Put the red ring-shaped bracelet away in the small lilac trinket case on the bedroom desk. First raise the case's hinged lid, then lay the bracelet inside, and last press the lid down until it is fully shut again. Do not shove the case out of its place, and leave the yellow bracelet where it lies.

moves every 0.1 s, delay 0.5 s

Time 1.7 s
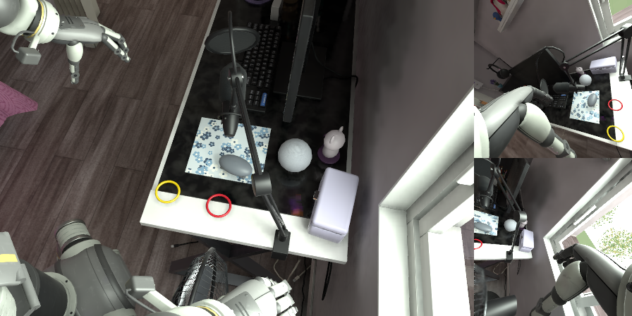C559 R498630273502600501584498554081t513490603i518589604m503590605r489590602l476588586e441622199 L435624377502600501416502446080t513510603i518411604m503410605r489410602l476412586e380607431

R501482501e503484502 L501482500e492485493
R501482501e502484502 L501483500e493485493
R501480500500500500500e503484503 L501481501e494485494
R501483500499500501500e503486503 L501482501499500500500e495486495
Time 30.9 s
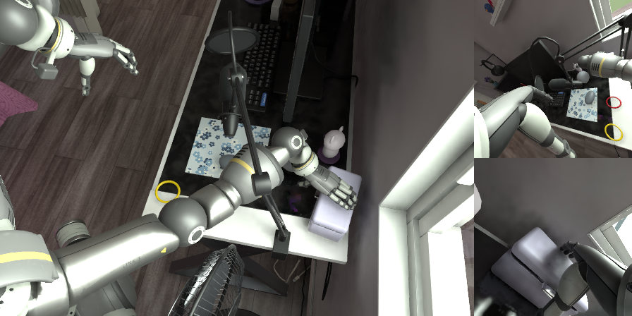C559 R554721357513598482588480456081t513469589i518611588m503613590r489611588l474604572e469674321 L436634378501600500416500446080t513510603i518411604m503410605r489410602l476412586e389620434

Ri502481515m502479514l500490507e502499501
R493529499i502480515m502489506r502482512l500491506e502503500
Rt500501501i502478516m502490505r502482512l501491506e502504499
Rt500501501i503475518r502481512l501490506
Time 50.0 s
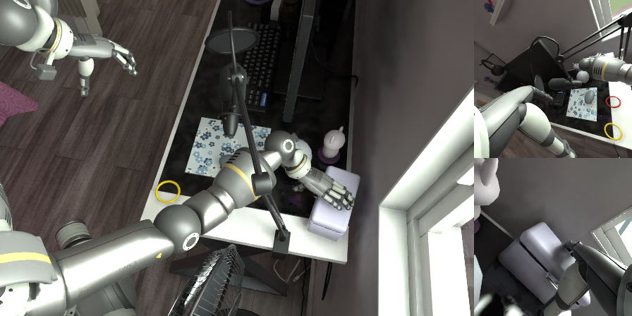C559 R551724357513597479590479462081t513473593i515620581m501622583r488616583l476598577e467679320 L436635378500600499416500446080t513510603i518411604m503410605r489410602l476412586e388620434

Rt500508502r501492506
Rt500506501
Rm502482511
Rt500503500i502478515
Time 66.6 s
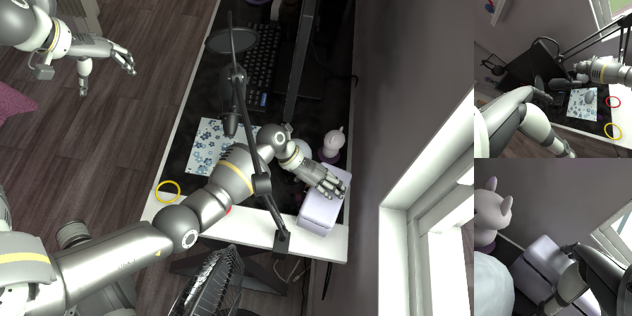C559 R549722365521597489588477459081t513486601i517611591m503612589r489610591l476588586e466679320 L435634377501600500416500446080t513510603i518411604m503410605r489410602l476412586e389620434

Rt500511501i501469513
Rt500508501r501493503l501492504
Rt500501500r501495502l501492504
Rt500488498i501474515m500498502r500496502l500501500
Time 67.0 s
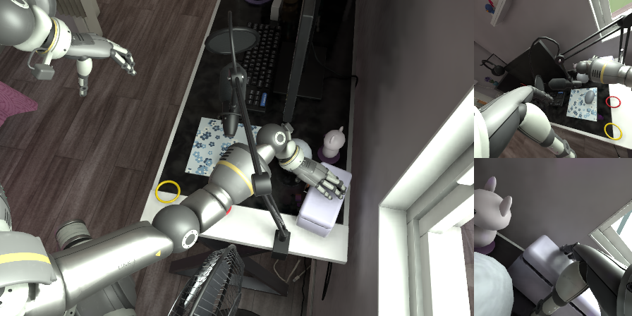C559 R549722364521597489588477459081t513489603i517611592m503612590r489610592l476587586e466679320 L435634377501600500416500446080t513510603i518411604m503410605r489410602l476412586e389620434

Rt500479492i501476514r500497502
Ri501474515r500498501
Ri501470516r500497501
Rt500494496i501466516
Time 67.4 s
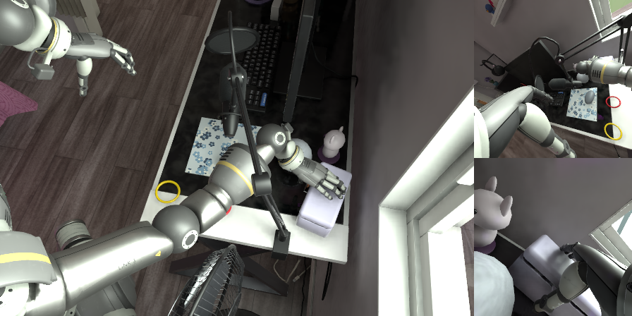C559 R549722365520597490588477459081t512499605i517612591m503613589r489611590l476589585e466680320 L435634377501600500416500446080t513510603i518411604m503410605r489410602l476412586e389620434

Rr500498501
Rt500497498
Rt500497497i501469516
Rt500497498i501472517l500497502
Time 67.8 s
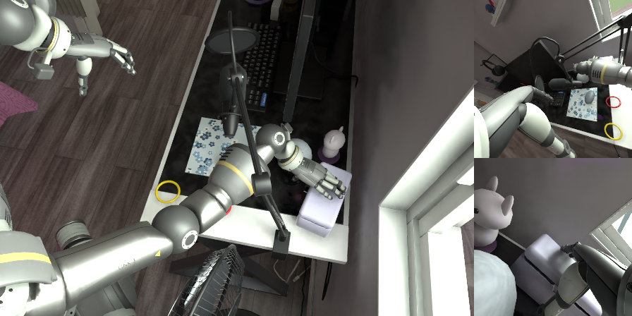C559 R549722365520597490588478459081t513480598i517613589m503615588r489613587l476591584e466680320 L435634377501600500416501446080t513510603i518411604m503410605r489410602l476412586e389620434

Rt500500499i501481512m500495504l500504497
Rt500510506i500477514m500492505r501497502
Rt501524510i500469516m500487507r501495503l500502498
Rt502534511i500463518m500483509r501493505
Rt502530508l500499501
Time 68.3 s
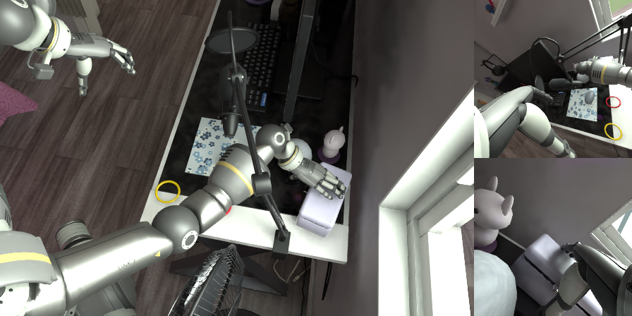C559 R549723365520597491588478458081t513475595i517614589m503615587r489613587l476592583e466680320 L435634377501600500416501446080t513510603i518411604m503410605r489410602l476412586e389620434

Rt501522504i500463518m500484509l500499501
Rt500513501r500495504
Rt500513500i500456517m500480511
Rt501533488i501433512m501452517l500499501
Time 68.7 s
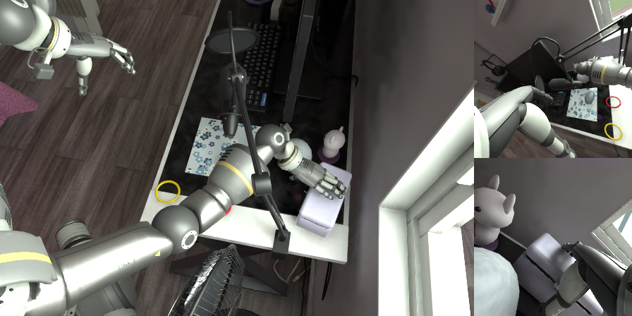C559 R548723365520598491588478458081t513483599i517616587m503617586r489614585l476595580e466680320 L435634378501600500416501446080t513510603i518411604m503410605r489410602l476412586e389620434

Rt501533486
Ri500434510r501496503l500494504
Rt500524488m501452513r501496503l500494504
hold
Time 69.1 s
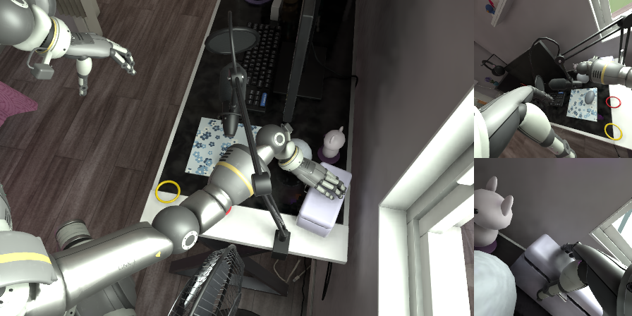C559 R549723365521597491588477459081t514514606i517613589m503615587r489612587l476594581e466680320 L435634377501600500416501446080t513510603i518411604m503410605r489410602l476412586e389620434

Rt501523490l500498501
hold
R497535493t502522492r500495503
R502535491
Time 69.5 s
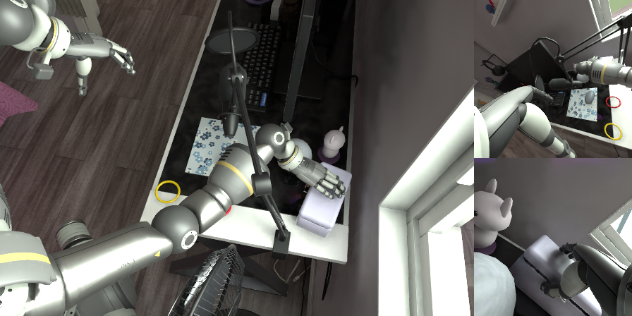C559 R549722365521597491588477458075t515525604i517609591m503614591r489610589l477592583e466680320 L435634377501600500416501446080t513510603i518411604m503410605r489410602l476412586e389620434

R506535488
R506536487503499515500
R505537487502498515500i501438507r501496502
R506538486501497515500
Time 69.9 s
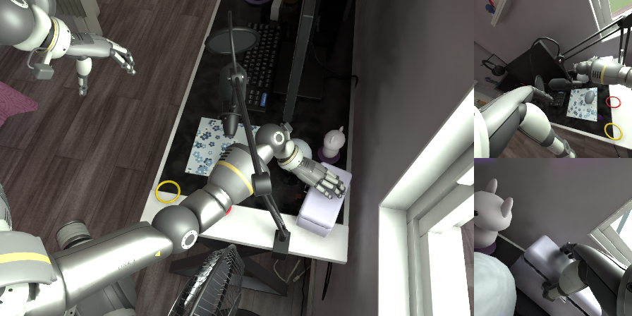C559 R549722365522597490588476458075t514525602i517609591m502614591r489609589l476589585e466680320 L435634377501600500416501446080t513510603i518411604m503410605r489410602l476412586e389620434

R506539485501497515500
R506539485501497515500e503500498
R506539485500497515500t502528491r501498502l500501500e502500499
R505540485500497515500e503499498
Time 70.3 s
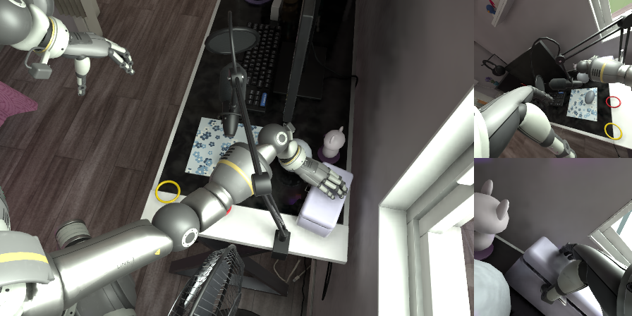C559 R551721364521597491588477459075t514520602i516605593m501610593r489606591l477588585e467678320 L435634377501600500416501446080t513510603i518411604m503410605r489410602l476412586e389620434

R504540485500497514500r500498502e504497497
R502541486501498514500r500497502l500498501
R500540487501499515500
Rr500496502l500498501
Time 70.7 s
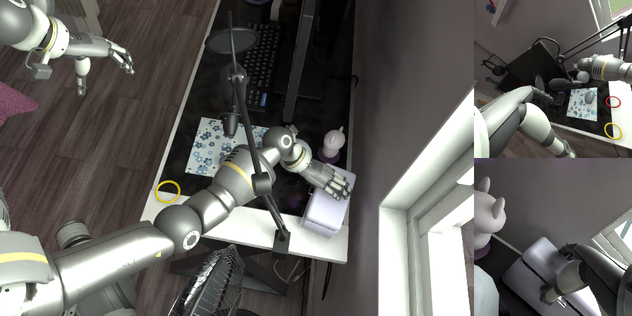C559 R553721363521597490590477464075t514518603i516603594m502608595r489604592l477588585e468678319 L435634377501600500416501446080t513510603i518411604m503410605r489410602l476412586e389620434

R498541489l500501500
R493541491
R490541492
R491541492t501530491l500498501
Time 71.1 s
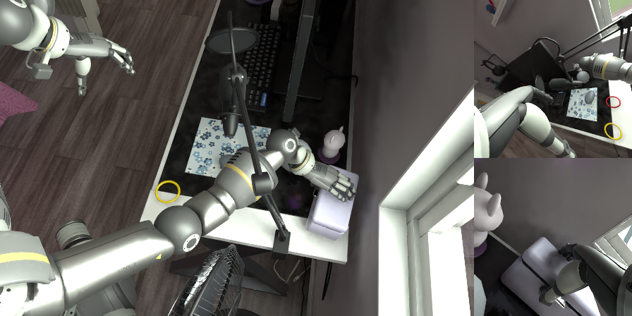C559 R555720361521597489592477469075t515517603i516602595m502607595r490603594l477589585e468679319 L435634377501600500416501446080t513510603i518411604m503410605r489410602l476412586e389620434

Rl500498501
Rl500497501
Rl500497502
R504505501500500501500l499497502
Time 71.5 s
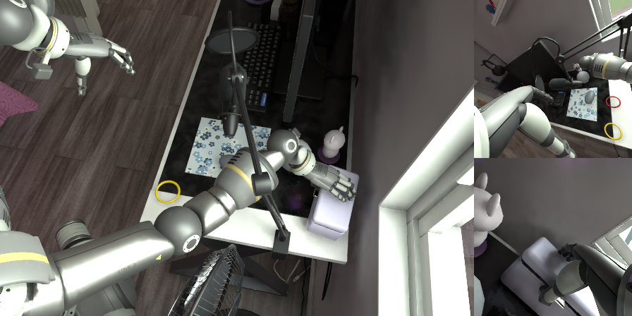C559 R555720361520597489592477469075t515518603i516602595m502608595r490602594l476588585e467679318 L435634377501600500416501446080t513510603i518411604m503410605r489410602l476412586e389620434

hold
Ri501450500m501467503r500497502l500498501
Rt501521492l500497501
Ri500466495
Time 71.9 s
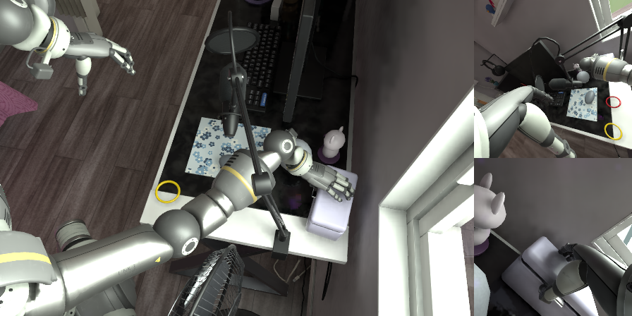C559 R554721361522597488592476469074t516519604i516603594m502608595r490602594l477584588e466681318 L435634377501600500416501446080t513510603i518411604m503410605r489410602l476412586e389620434

Rr500498501
Rt502524488i500466492m500490499r500497501l500494502
Rt502526487i500465492m501488499
Rt502527486i500464491r500498501
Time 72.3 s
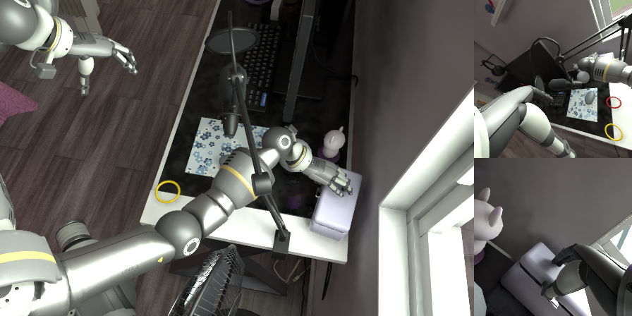C559 R555717363528595487590469470038t515526603i517576605m503578604r490599596l477580590e466682318 L436634378501600500416501446080t513510603i518411604m503410605r489410602l476412586e389620434

Ri500464491m501489499l500499500
R500523495499501506500r500499501
R500516496500501504500t502516493i502476495m500495500r500492503l500499500
R500510497500500503500t500500499i502488498m500499501r499479504l500495500
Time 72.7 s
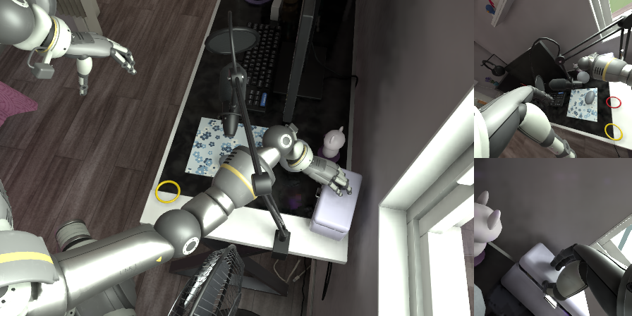C559 R555716363527596488591471470032t514526603i517571605m503570604r490596598l477577591e466681318 L436634378501600500416501446080t513510603i518411604m503410605r489410602l476412586e389620434

R501504498500500502500t499485502i501501500m500507502r499480503l499498500
R501500499500500502500t498489502i501498500m500502502r500480501l499495500
R499498500t498486502i501503501m499505502l500499499
R498497500t500491500i501506500m500505500r500496500l500502499
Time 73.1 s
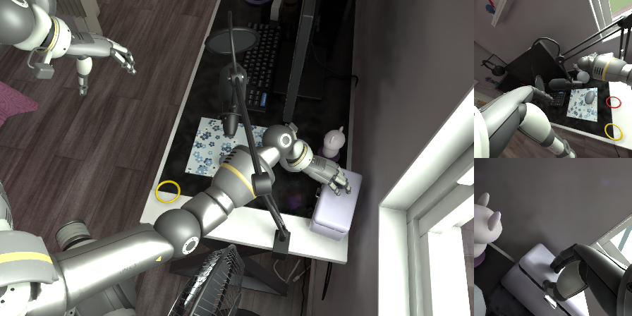C559 R555716363527596488591470470024t514528603i516566606m504562603r490594599l477572592e466681318 L435634378501600500416501446080t513510603i518411604m503410605r489410602l476412586e389620434

R498500500t500490500i500509500m500509500r500504500l501506500
Rt500490500i500511500m500510500r500509500l500509500
Rt500489500i500511500m500511500r500511500l500508499
R500504500t500489500i500511500m500511500r500511500l500509497
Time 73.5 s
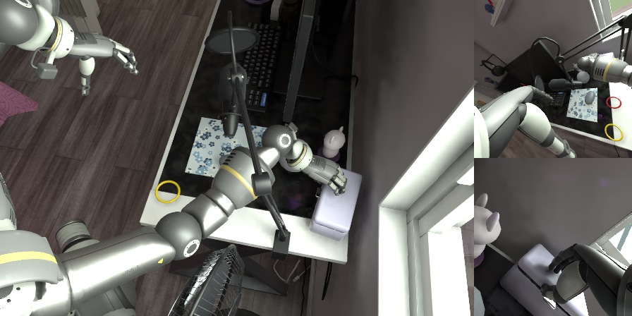C559 R555715363528595489590470469032t513519604i517563605m504564605r489573602l476569592e466683317 L436634378501600500416500446080t513510603i518411604m503410605r489410602l476412586e389620434

Rt500489500i500511500m500511500r500510500l500509496
Rt500489499i500511499m500511500r500511500l500509496
Rt500489497i500510497m500511498r500511498l500508496
Rt500489495i500510495m500511496r500512496l500509494 Lt512493502i500495498m500498500
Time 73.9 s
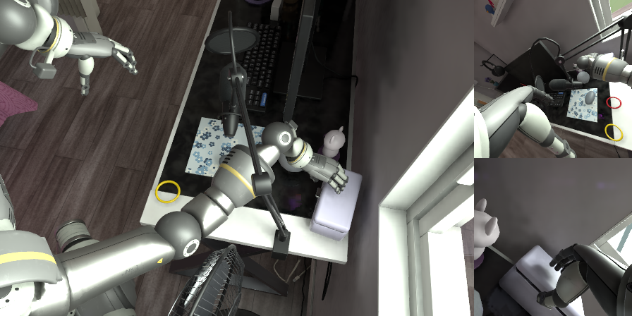C559 R555713363527596489591471469052t512507604i518571606m504572605r489572602l477574592e466682318 L436634378501600500416501446080t513510603i518411604m503410605r489410602l476412586e389619434

Rt499489495i500511494m500512494r500509495l499511492 Lt538470498i502485492m500488498r499495498l499499499
Rt501488493i500514492m500512493r500512493l500509493 Lt550444484i503478487m500477493r498486494l497497498
Rt500488492i500514491m500511492r500512491l499509493 Lt536426467i504475481m500468485r497474485l494491493
Rt500489490i500514489m500510491r500513490l498508492 Lt504429460i503482485m500477487r497479487l491484486
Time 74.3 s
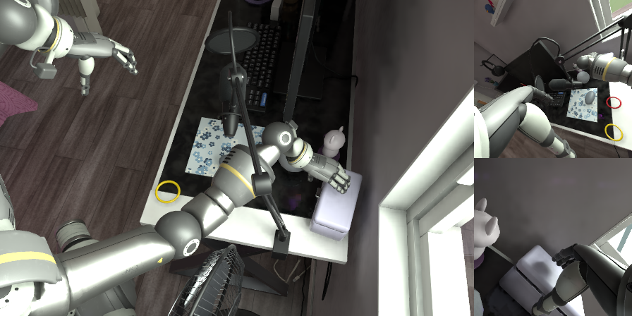C559 R555713363527596489591471469080t512493604i518586605m503585606r489585603l477584588e466682318 L436634378501600500416500446080t513510603i518411604m503410605r489410602l476412586e389620434

Ri500511490m500508493r500508494 Lt485451470i502490490m500487490r498483486l493488489
Rt500496495i500508492r500504496 Lt485477485i501496495m500494494l495492492
Ri500503496l499504495 Lt491494498i501500499m500502502r499496496
Lt494505508i502508507m500533517r500518513l500505504
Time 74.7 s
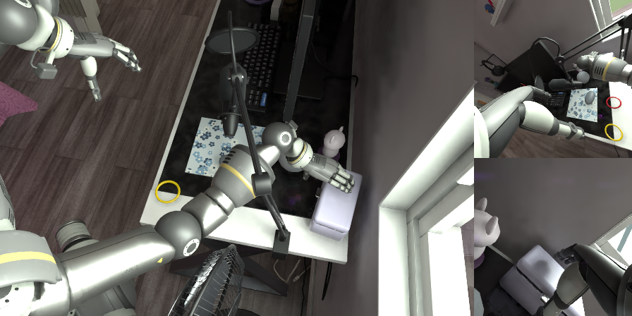C559 R555713363527596489591471470081t512480599i518595601m503599600r489598597l476595580e466682318 L436634378501600500416500446074t548486603i519399599m503399603r489405600l476412586e389620434

Lt490511514i502517512m501578506r503563515l505535516
Lt484516514i502515510m501586468r506586484l512565501
Lt481514510i501512507m501557448r506567454l513563471
Lt486509504i501505502r503530454l505538459
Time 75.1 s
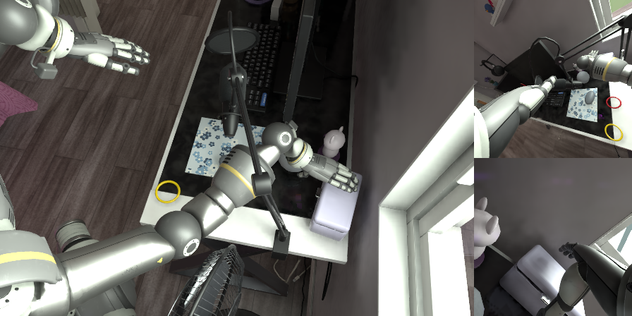C559 R555714363527596489591471470081t512470589i518609591m503610591r489610588l475603573e466682318 L436634378501600500416500446023t553416563i522384586m503375589r486381584l468399574e389620434

Lt493502499i500502501l505509469
Lt498503500i500501500r500500494
Lt500502501i500499499r500499496l501499496
R501504499 L503505504502503500500t500502501i500500499e493500503
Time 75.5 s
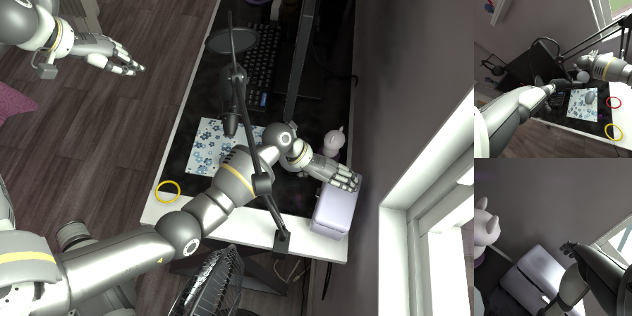C559 R555714363527596489591471470081t512469589i518610589m503611591r489611587l474606569e466682318 L436634378501600500416500446000t541424575i524400599m504448597r489439598l476431588e389620434

R502507499499501501500 L507510509503506500500i501498498r500500498e485499506
R504510498499502502500 L510516515505510500500r500500499e477500508
R504512498499502502500 L513521519508514499500e475507509
R503511498499502502500 L514523521509515498500i500497498e478516509
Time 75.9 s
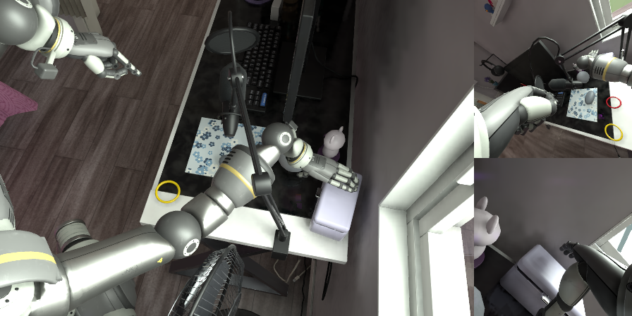C559 R555714363526596489591471470081t512469589i518610589m503611591r489611587l474606569e466682318 L436634378501600500416500446000t528432578i524408603m504466554r492469553l482469547e389620434

R503510499 L513523521509515498500
R502511499500501501500 L512523521510515498500
R501509500t500501502i500499502m500499502r500499501l500499502 L511522520510514498500
R499510499501500502500t500502502i500499501m500499500r500497503l501498503 L510520518510513498500
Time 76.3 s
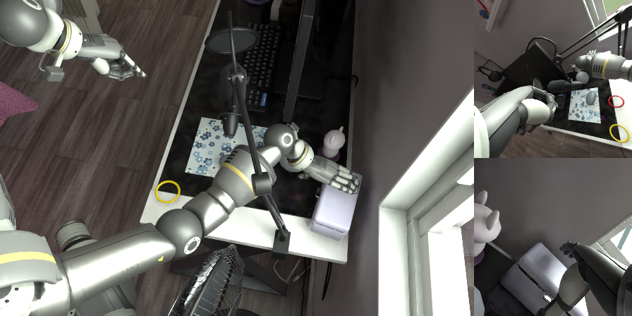C559 R556716362525596488591472468081t512469589i518610589m503611591r489611587l474606569e467681319 L439638382501600504411503454000t528434579i524411604m504466554r492468550l481469546e383620436

R497512498501500504500t500508506i500495503m500497501r500495505l501496505 L510521517511513498500
R496516497501500505500t500517510i499489506m500493503 L510521515512514498500
R496519497501500505500t501528514i499482510m500488506 L509521514512513498500
R494519498t501528511i499481510 L509521513512513498500
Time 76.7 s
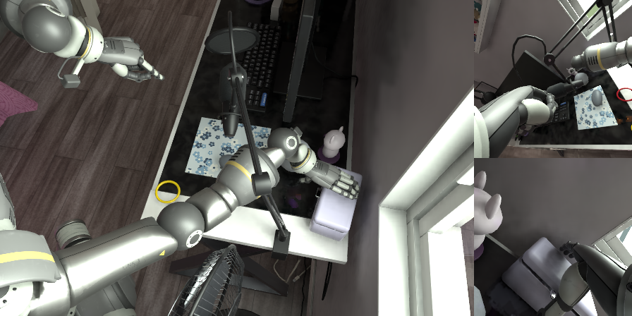C559 R557721362523596486591474467081t512469589i518610589m503611591r489611587l474606569e468677320 L445648391506598518403510476000t528434579i524411604m504466554r492468549l481469546e374627440

R492519499501501506500t501524507e500506496 L509521512512513498500
R490519500t501517503m500487506e500507495 L509519511512512498500
R489519500t501512502i500481510m500486507e498509495 L509518509512512498500
R488519500t500508501i500480511e496509497 L508518507513512498500
